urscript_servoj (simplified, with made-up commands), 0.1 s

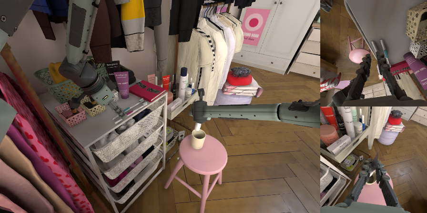R joints 85 -6 -126 61 -141 48 -77, 756 109 666, 78 7 -62, 9 -100 0, 12. L joints 133 -7 140 125 98 46 44, 479 367 776, 40 -11 -91, 41 91 7, 18. Torso joints 279. Head 26 38. Camera 146 38 1152, 71 35 -62, 44 -90 0
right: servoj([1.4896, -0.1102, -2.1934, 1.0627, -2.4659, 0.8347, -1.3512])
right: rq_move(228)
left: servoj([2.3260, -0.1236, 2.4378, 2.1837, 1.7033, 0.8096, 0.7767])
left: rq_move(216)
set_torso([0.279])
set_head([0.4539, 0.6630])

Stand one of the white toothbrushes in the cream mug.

right: servoj([1.4888, -0.1097, -2.1937, 1.0612, -2.4681, 0.8322, -1.3512])
right: rq_move(236)
left: servoj([2.3217, -0.1231, 2.4191, 2.1638, 1.6296, 0.8033, 0.9472])
set_head([0.4540, 0.6615])
